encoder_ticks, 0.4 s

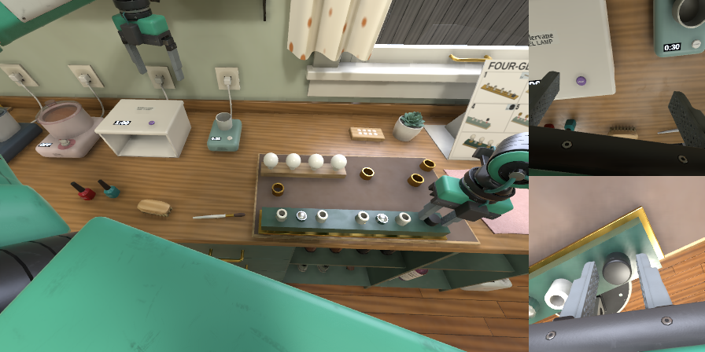R joints 82 66 -82 126 -93 92 61, 459 -298 927, 1 0 -100, -2 -100 0, 38. L joints 127 66 -111 93 105 -102 26, 555 468 1120, 0 0 -100, 0 -100 0, 110. Torso joints 584. Base. Camera 125 25 1367, 58 20 -79, 32 -95 0
2986,2799,1110,3479,995,3094,2739,38,3489,2798,788,3104,3244,885,2343,110,584,0,0,2048

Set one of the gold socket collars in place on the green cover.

3026,2785,1121,3444,1034,3126,2628,38,3488,2798,787,3105,3244,887,2343,110,585,0,0,2048
